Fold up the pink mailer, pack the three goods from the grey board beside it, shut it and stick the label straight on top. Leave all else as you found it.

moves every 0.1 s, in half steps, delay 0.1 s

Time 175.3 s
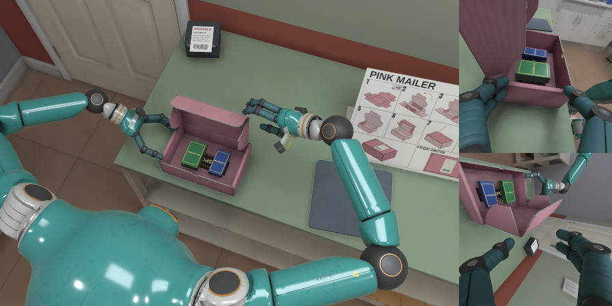C564 R514736392427551546452415519067t500457645i512541647m488541647e577717293 L448784401582549471471492405089t500555645i512450646m488446646e337735383

R500480522473524508500e494466520
R499482523472524510500
R500480524472526510500
R497482522473524508500
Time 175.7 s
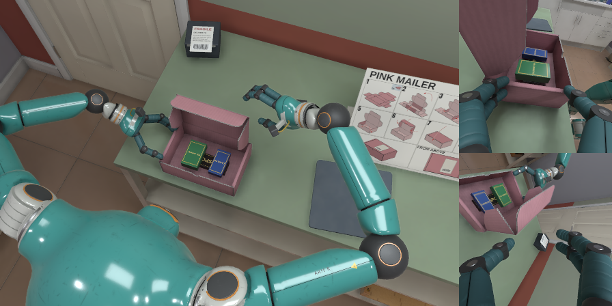C564 R514731396432557547463418545067t500457645i512541647m488541647e576711297 L448784401582549471471492405089t500555645i512450646m488446646e337736383

R494484523473524508500
R483490525473524508500
R472496527473524508500
R464502529473524508500
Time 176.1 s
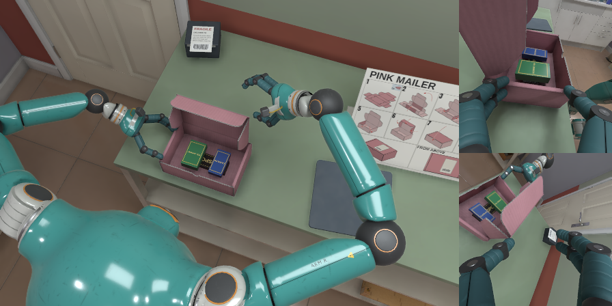C564 R512728401438562547478428566067t500457645i512541647m488541647e573706302 L448784401582549471471492405089t500555645i512450646m488446646e337736383

R456506528472524510500
R454508529472526510500e475474544
R454508529473526508500
R454508529473524508500
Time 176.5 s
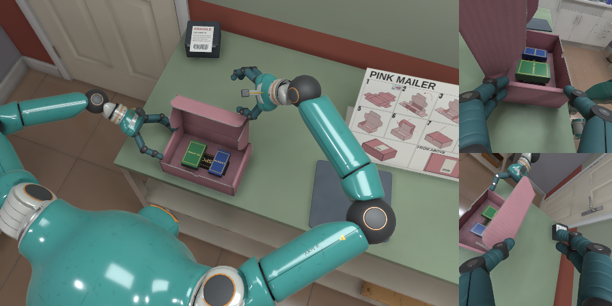C564 R502729406442568545496443582067t500457645i512541647m488541647e569701312 L448784401582549471471492405089t500555645i512450646m488446646e337736383

R454508529473524508500
R454508529473524508500
R452506528473524508500
R454506529472524510500
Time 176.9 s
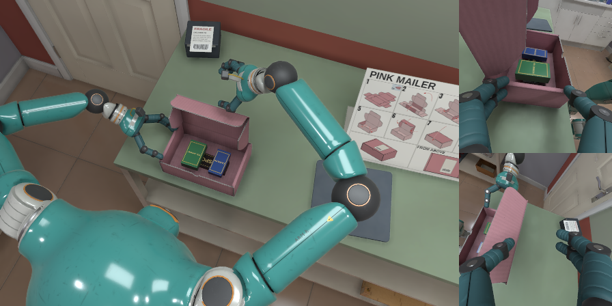C564 R492731412445573540515461591067t500457645i512541647m488541647e562697322 L448784401582549471471492405089t500555645i512450646m488446646e337736383

R454508529472524510500e457482541
R461508525478520507500
R470504519485516504500
R485506512491508503500
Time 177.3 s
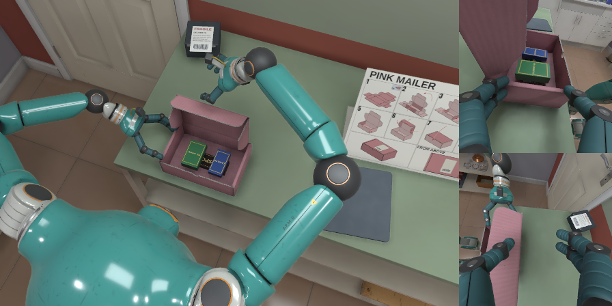C564 R482732416447577535532480593067t500457645i512541647m488541647e553694331 L448784401582549471471492405089t500555645i512450646m488446646e337735383

hold
hold
hold
hold
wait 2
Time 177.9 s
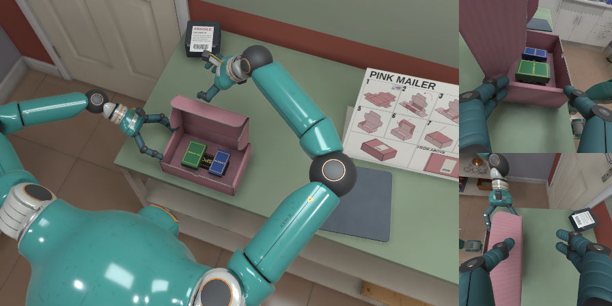C564 R481732417447578534534482592067t500457645i512541647m488541647e551693333 L448784401582549471471492405089t500555645i512450646m488446646e337735383

hold
R498510496497502501500
R495518487
R492528476496500502500
R491534467493500503500
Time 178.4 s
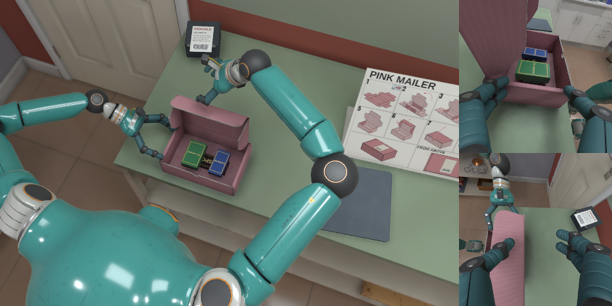C564 R480734415447578534535484592067t500457645i512541647m488541647e552694332 L448784401582549471471492405089t500555645i512450646m488446646e337735383

R489538466492500502500
R488542465490500500500
R486544464488500499500e506500495
R485546465488500497500
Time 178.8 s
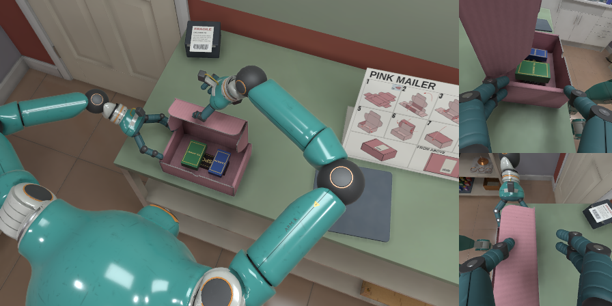C564 R478743406446579529535490593067t500457645i512541647m488541647e555696330 L448784401582549471471492405089t500555645i512450646m488446646e337735383

R485546465487500494500
R485548468487500491500
R486550471488500489500
R486552471492502487500
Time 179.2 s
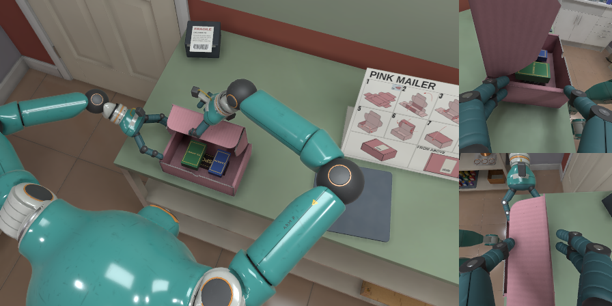C564 R474754397451585520535498594066t500458645i512541647m488541647e554696331 L448784401582549471471492405089t500555645i512450646m488446646e337736383

R486552471497502483500
R485554475502500479500t500499501
R488556482510502475500e472476517
R490558486514504473500e465470520
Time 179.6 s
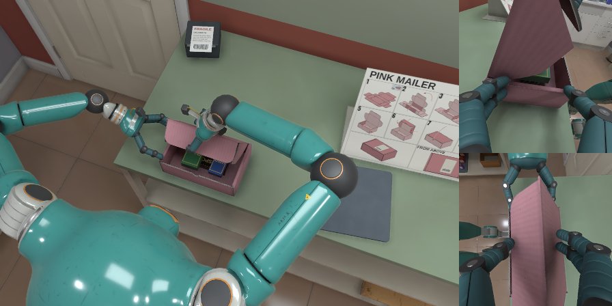C564 R472764391462590521535493593067t500457646i512541647m488541647e552694333 L449784401582549471471492405089t500555645i512450646m488446646e337736383

R491554489511504469500
R490552493509504465500t500501500
R493546500505506465500t500502500
R493540503499508466500i500498500m500498500
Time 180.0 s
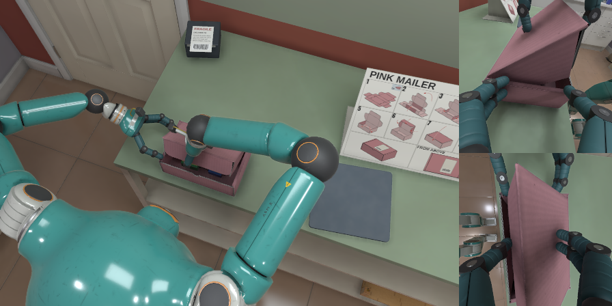C564 R470775388485595529534478591070t500454646i512541647m488541646e542689339 L448784401582549471471492405089t500555645i512450646m488446646e337736383

R494528498497508476500t500508500i500495500m500496500
R496520492493504488500
R497514493492502497500i500496500
R499512497t500506499m500494501
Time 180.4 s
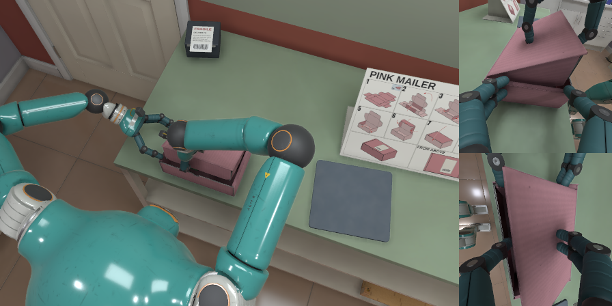C564 R469779386501596528533473590070t500455646i512541647m488542646e530687345 L448784401582549471471492405089t500555645i512450646m488446646e337736383

Ri500495500
hold
hold
R497512493489502505500t500503500i500497500m500496500
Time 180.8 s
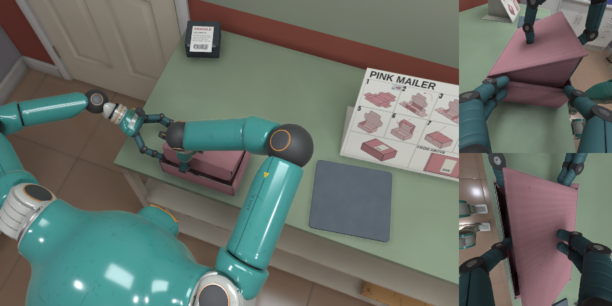C564 R469779386501596529533473590070t500455646i512541647m488543646e529687345 L448784401582549471471492405089t500555645i512450646m488446646e337736383

R494514484482502505500t500501500i500499500m500499500
R491518474475500505500t500499500i500501500m500501500
R488522468471500504500i500498500m500498500
R487524469469502503500t500501500e489520512
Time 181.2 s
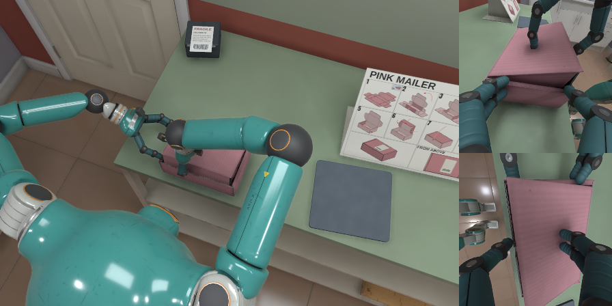C564 R468782382500598518534483592075t500454646i512546647m488547646e529689346 L448784401582549471471492405089t500555645i512451646m488446646e337736383

R489524478470502501500t500501500
R492520490478500500500i500497500
R497514498489500502500i500496500
R498514499
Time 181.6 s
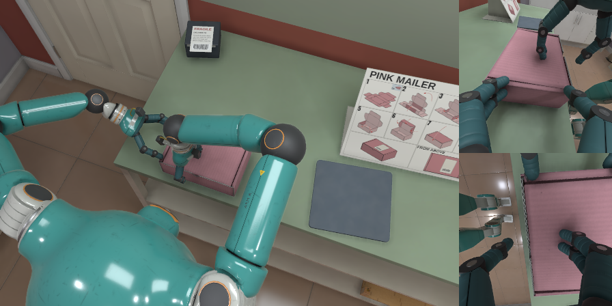C564 R466785378501600502536498593073t500455646i512546646m488545646e527693348 L448784401582550471471492405089t500555645i512450646m488446646e337735383

Ri500495501
Ri500494501
Ri500493501m500499501
R498510499m500498501 L496528495t500493501i500504501m500503501
R501494503i500492502 L495510497t500482500i500513500m500512501
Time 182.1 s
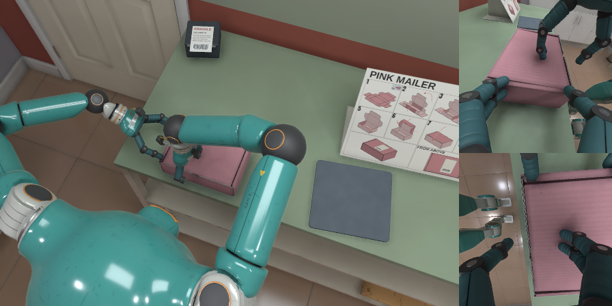C564 R466785378500600503536497593073t500455646i512546646m488545646e527693348 L448784401582549471471492405089t500555645i512450646m488446646e337736383

R503474507t500504500i500492501m500494501 L494486498t500468497i500523499m500522500
R514446515497498505500i500494500 L483450508499502504500t500460493i500532496m500530498
R531430519502500508500t500505500i500495499m500495500 L474418521503500502500t500468491i500526495m500526496
R557448519504500515500t500505500i500495500m500495500 L481434538514496505500t500471489i500528492m500529492
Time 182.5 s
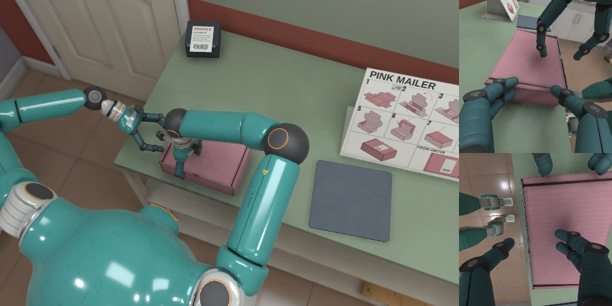C564 R468777380498600501535500594064t500458646i512538647m488540647e532689345 L446776402581551471471491405031t500520641i512475644m488470646e334728383

R579474520507500522500t500505500i500495500m500495500e588504446 L501464559524492504500t500508506i500496504m500499502
R589490522508500524500t500505500i500495500m500495500e593514438 L517488572528490505500t500513509i500494506m500498504
R591492523509500526500t500505500i500495500m500495500 L524502572533490505500t500507506i500496504m500498503
R587494521508500524500t500505500i500495500m500495500 L523510569533488505500t500487495i500511496m500512496e524494521
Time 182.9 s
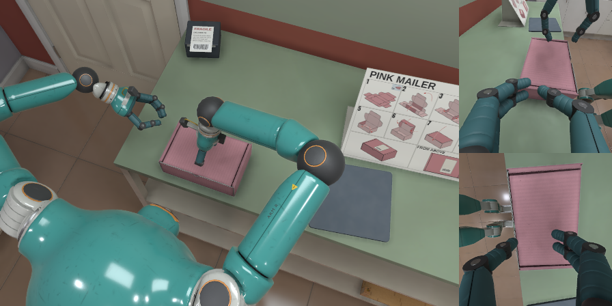C564 R482770384485599506535500594054t500463646i512533647m488535647e547690335 L446769413580557483476505403019t500516643i512482646m488479646e335724384

R586492522509500523500t500505500i500495500m500495500 L524508572533488505500t500503501i500499500m500501500
R571496517508500520500t500505500i500495500m500495500 L524510572533488505500
R549498514505500513500t500505500i500495500m500495500 L525510570533488505500
R524500507503500507500t500505500i500495500m500495500 L516508555525490505500
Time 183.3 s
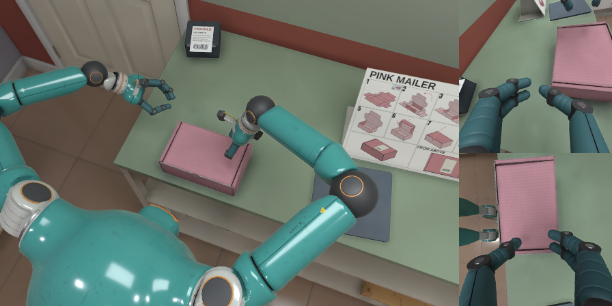C564 R499768389468594512535500594042t500469646i512527647m488530647e562697322 L451770429579562505484528406017t500517644i512483646m488483645e341724389

Rt500506500i500495500m500495500 L506506523
Rt500506500i500495500m500495500 L499504504
Rt500506500i500495500m500495500
R500500500t500506500i500495500m500495500 L500500500
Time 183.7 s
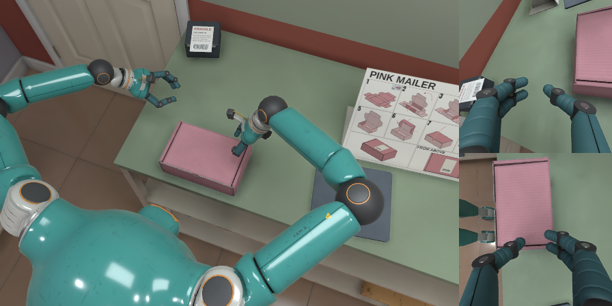C564 R502767390465593514535500594028t500477646i512521647m488523647e563698320 L453771436577562515487539409023t500521645i512480646m488481646e344724391

Rt500506500i500495500m500495500
Rt500505500i500495500m500495500
Rt500505500i500495500m500495500
Rt500505500i500495500m500495500
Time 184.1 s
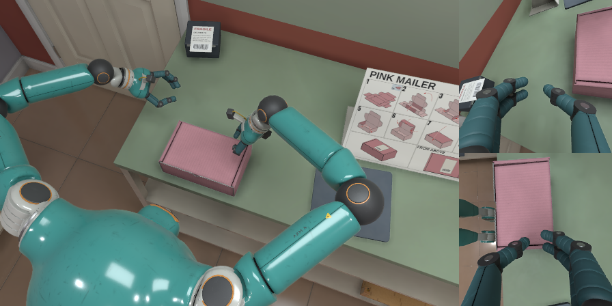C564 R502767390465593514535500594017t500483646i512516647m488518647e563698320 L454770436577562515487538409023t500521645i512480646m488481646e344724391

Rt500505500i500496500m500495500
Rm500495500 L503504507504498501500
Rt500504498i500497499m500497499 L510506531515494503500
R502504501t500501500i500499500m500497500 L520508552524492504500
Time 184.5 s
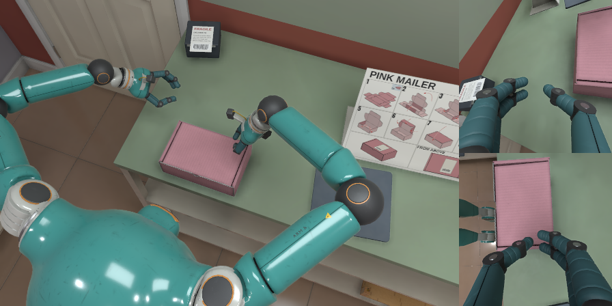C564 R502767390465593514535500594006t500488646i512511647m488513647e563698320 L454771437577562517487540409023t500521645i512480646m488481646e344724391

L523510562528490505500
Rm500499500 L522508563531488504500
Rt500499500 L523508566533488505500
L525508570533488505500
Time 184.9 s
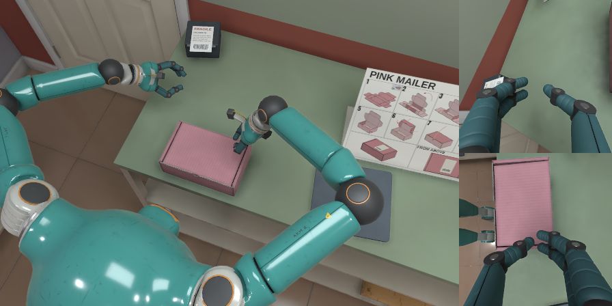C564 R503768390465593513535500594003t500489646i512510647m488510647e563698320 L458772450573559534492557418024t500521646i512480646m488480646e350726394

L525508573534488506500
L524508572534488506500
L524508572534488506500
L523508566531488504500
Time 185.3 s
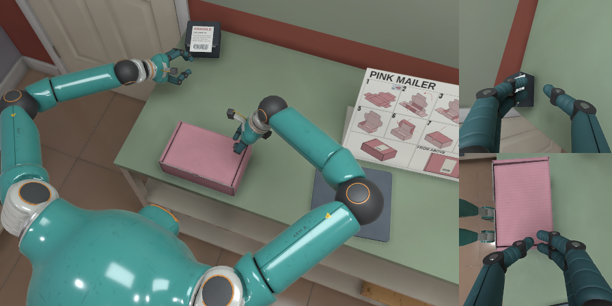C564 R503768390465593513535500594004t500489645i512510647m488510646e563698320 L465773468566550556496577437024t500521646i512480646m488480646e363736398

L517508553524490504500
L511506537518494502500
L505502518511496502500
hold
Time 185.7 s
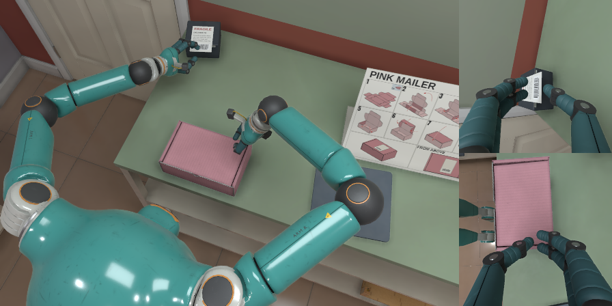C564 R503768390465593513535500594004t500489645i512510647m488510646e563698320 L468774478561542567498586449024t500521646i512480646m488480646e369742398

hold
hold
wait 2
R499500497
hold
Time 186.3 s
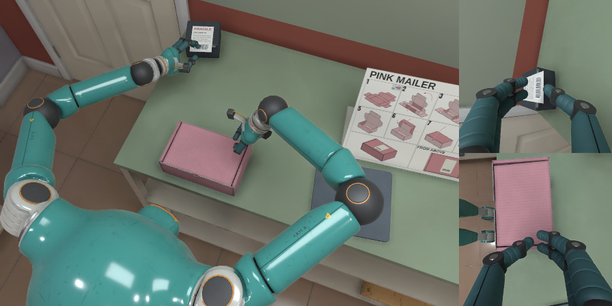C564 R503768390465593513535500594004t500489645i512510647m488510646e563698320 L468774478560541568497587450024t500521646i512480646m488480646e370743398

hold
L503516509504500501500
L504532519508502498500
R500500500 L504544529511502498500
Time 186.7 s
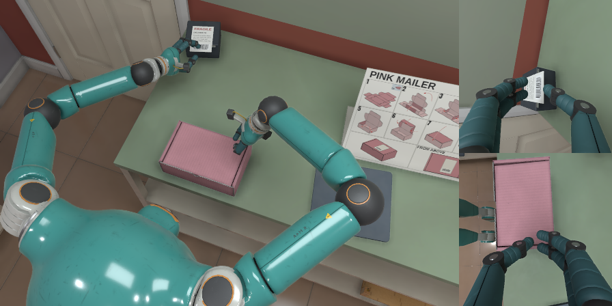C564 R503768389465593514535500594004t500489645i512510647m488510646e563698320 L468776479560540569497587451024t500521646i512480646m488480646e370744398

L504546537513500499500
L502532536
L501514530
L501502523
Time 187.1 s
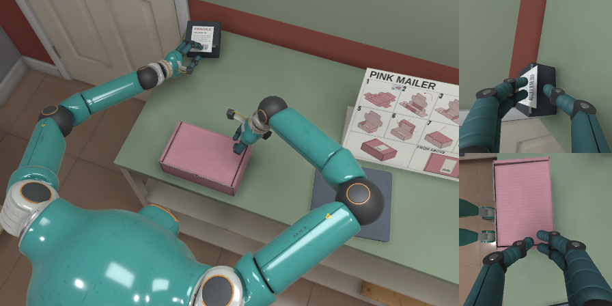C564 R503768389465593513535500594004t500489645i512510647m488510646e563698320 L469784486561535571498591458024t500521646i512480646m488480646e377751397

L500504514
L500500507
hold
hold
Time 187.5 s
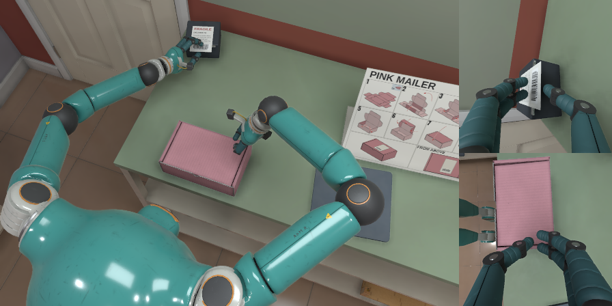C564 R503767389465593513535500594004t500489645i512510647m488510646e563698320 L469785490561534571498591458024t500521646i512480646m488480646e380749398

Lt500495500i500505500m500504500
hold
Lt500495500m500504500
Lt500495500i500505500m500504500
Lt500495500i500505500m500504500
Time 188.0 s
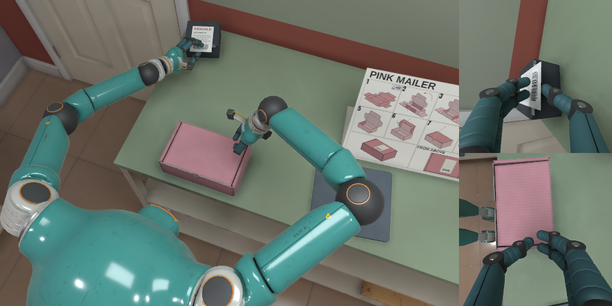C564 R503767389465593513535500594004t500489645i512510647m488510646e563698320 L469785490561534571498591458015t500517646i512484646m488484646e380749398

Lt500495500i500505500m500504500
Lt500495500i500505500m500504500
Lt500495500i500505500m500504500
Lt500495500i500505500m500504500
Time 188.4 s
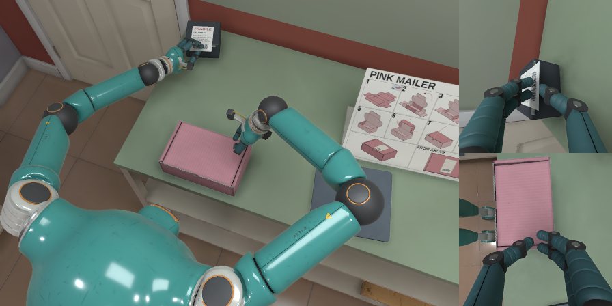C564 R503768389465593513535500594004t500489645i512510647m488510646e563698320 L469785490561535571498591458004t500511646i512490647m488488646e380749398

Lt500496500i500505500m500505500
Lt500498499i500501499m500502499
Lt500495497i500503498m500504498
Lt500491495i500505497m500506497
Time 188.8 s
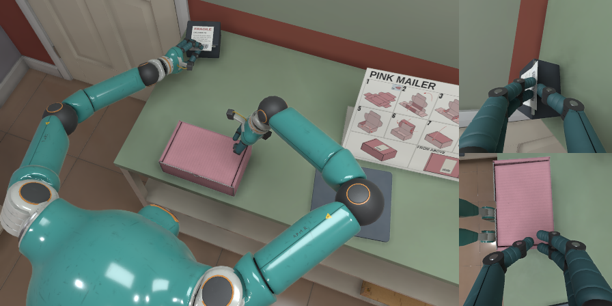C564 R502767389465593513535500594004t500489645i512510647m488510646e563698320 L469784490561534571498591458000t500508646i512493647m488490647e380749398

Lt500492496
Li500506497m500507497
hold
L501498498503500499500i500506498
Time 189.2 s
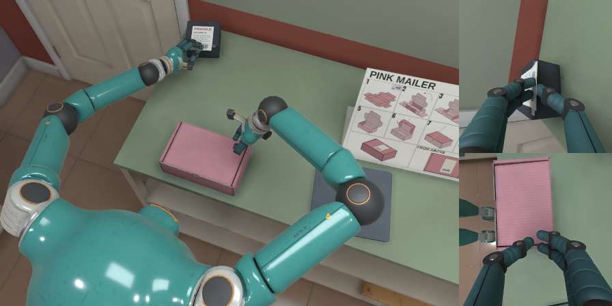C564 R503768389465593513535500594004t500489645i512510647m488510646e563698320 L469785490561534571498591458000t500507645i512493646m488490646e380749398

L501490496507500500500
L501478491516502498500m500506498
L503460485526502498500
L501450484530500499500
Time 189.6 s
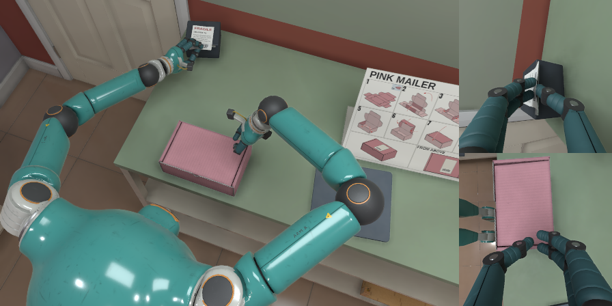C564 R503768389465593513535500594004t500489645i512510647m488510646e563698320 L469782489561530573498593464000t500506644i512494646m488492646e379753396

L500446486533500498500t500495498m500504498
L499452487528500497500t500496498i500504498e495536479
L500462490523500499500t500495498
L500476493514500500500t500496499i500503499m500503499
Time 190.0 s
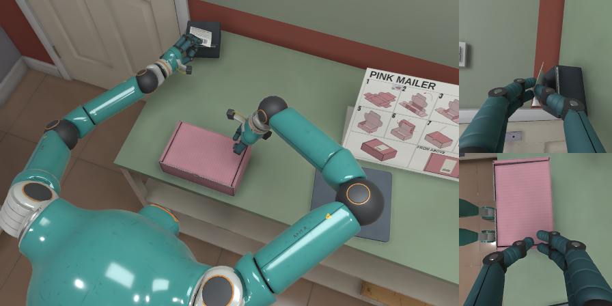C564 R503768389465593513535500594004t500489645i512510647m488510646e564698320 L469770486561511578499599487000t500506644i512494646m488492646e377763390

L499492497506500499500
L500498500
Li500504498
hold
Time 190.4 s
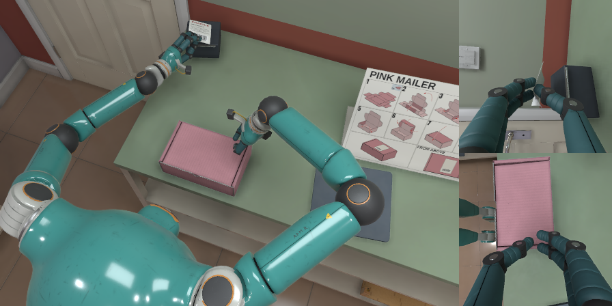C564 R503767389465593513535500594004t500489645i512510647m488510646e564698320 L469768485562507578500600491000t500505645i512494646m488491646e377764390

B496498503
B484493510
B470487519
B462484524
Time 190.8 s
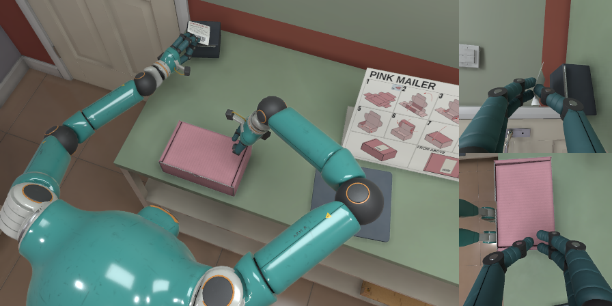C564 R501768388465593513534500594004t500489645i512510647m488510646e563698318 L467769484561507579500600491000t500505645i512494646m488491646e375764386

B464484523
B474489517
hold
hold
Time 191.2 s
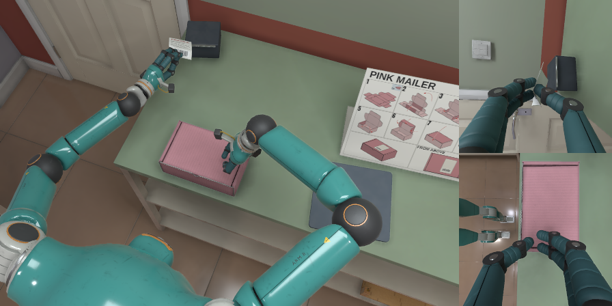C564 R495767374464593511528499596004t500489645i512510647m488510646e561698310 L454767467555507583500600492000t500505645i512494646m488491646e369764365

hold
hold
hold
hold
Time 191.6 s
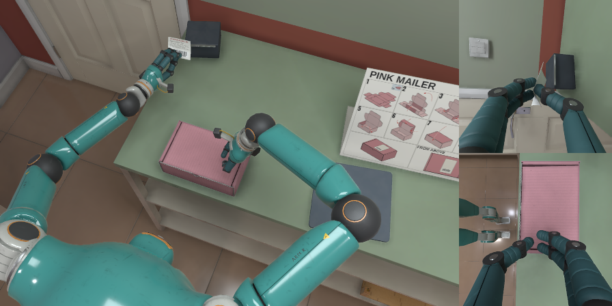C564 R495768376464593510528500596004t500489645i512510647m488510646e561698311 L453768469555507583500600491000t500505645i512494646m488491646e369764366

hold
R502500504 L501502498
R508500513500502500500 L506500480499502497500
R515500527500504500500 L511498459498504496500
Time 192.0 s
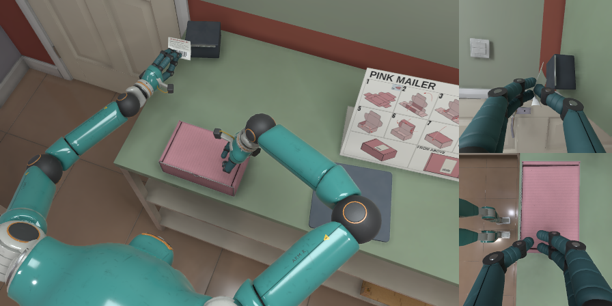C564 R495767376464593511528500596004t500489645i512510647m488510646e561698311 L454768468555507583500600491000t500505645i512494646m488491646e369764366

R523500545500506500500 L517502436497506493500
R529500556499508502500 L522502421498508492500
R526502551499508502500 L526502411498510492500
R519500537500506500500 L527498410497510491500
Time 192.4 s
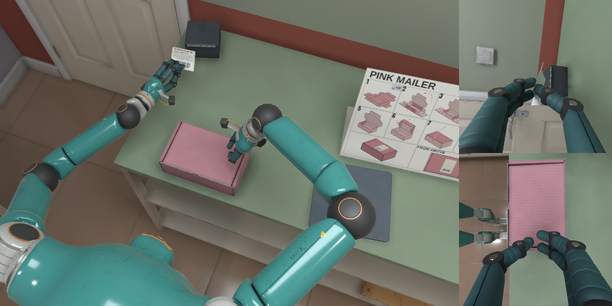C564 R499768384464593512532500595004t500489645i512510647m488510646e559701314 L457768455559506581505599489000t500505645i512494646m488491646e365770360

R509500518 L526500409497510491500
L526500409497510491500e484530463
L525500410497510491500e488528465
R500500500 L525500410498510492500e493530461
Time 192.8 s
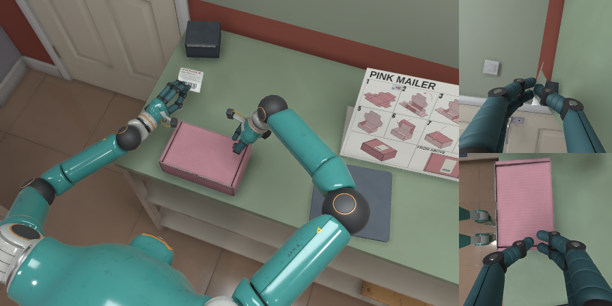C564 R502768390465593512534500594004t500489645i512510647m488510646e557702316 L463768435565503576510599487000t500505645i512494646m488491646e361777352

L526502411498510492500e498534457
L527500410497510491500e500532457
L526502409497510491500e502532455
L525500410497510491500
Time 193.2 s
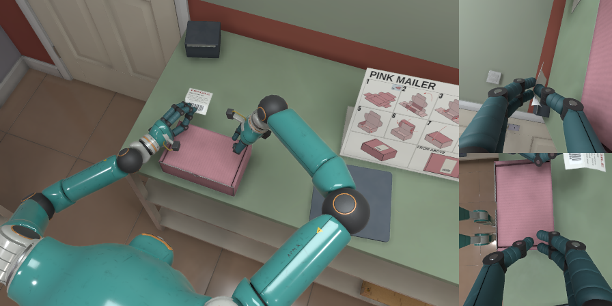C564 R502768390465593513534500594004t500489645i512510647m488510646e557702316 L468768415571501571516597484000t500505645i512494646m488491646e360784343

L526502411497510491500
L526500411497510491500
L525500410497510491500
L524502415498510492500
